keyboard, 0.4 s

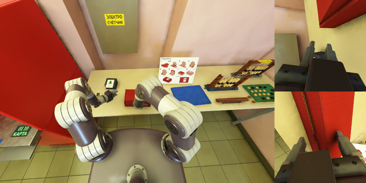R 7 758 422, 0 83 56, 1 -56 83, 83. L -206 726 502, 52 45 72, -28 89 -36, 30. Base. Head 0 54. Camera 857, 0 81 58, 100 0 0

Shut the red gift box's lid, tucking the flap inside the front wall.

R> f27 s4 x1 L> a43 r8 w19 i1 q14 l1
